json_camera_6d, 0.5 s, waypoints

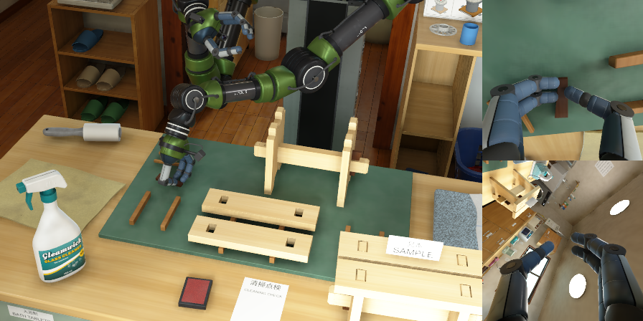R 0 -274 1493, 73 41 -55, 50 -87 2, 26, tips 0 -22 145, 12 21 146, -12 21 147. L -169 61 1716, -1 81 59, -50 50 -70, 7, tips 0 11 127, 12 -13 130, -12 -13 130. Base. Camera 1058, 2 -82 -58
{"right": {"position": [0.000, -0.274, 1.493], "rotation": [0.466, 0.288, 0.837, 0.499, -0.866, 0.020], "gripper": 0.026, "thumb": [0.000, -0.022, 0.145], "index": [0.012, 0.021, 0.146], "middle": [-0.012, 0.021, 0.147]}, "left": {"position": [-0.169, 0.061, 1.716], "rotation": [0.863, 0.300, -0.406, -0.505, 0.503, -0.701], "gripper": 0.007, "thumb": [0.000, 0.011, 0.127], "index": [0.012, -0.013, 0.130], "middle": [-0.012, -0.013, 0.130]}, "base": [0.000, 0.000, 0.000]}

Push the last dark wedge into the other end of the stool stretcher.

{"right": {"position": [-0.005, -0.276, 1.491], "rotation": [0.442, 0.288, 0.849, 0.504, -0.863, 0.030], "gripper": 0.026, "thumb": [0.000, -0.022, 0.146], "index": [0.012, 0.021, 0.147], "middle": [-0.012, 0.021, 0.147]}, "left": {"position": [-0.165, 0.052, 1.710], "rotation": [0.878, 0.286, -0.383, -0.478, 0.502, -0.720], "gripper": 0.000, "thumb": [0.000, -0.002, 0.119], "index": [0.012, -0.001, 0.123], "middle": [-0.012, 0.000, 0.123]}, "base": [0.000, 0.000, 0.000]}
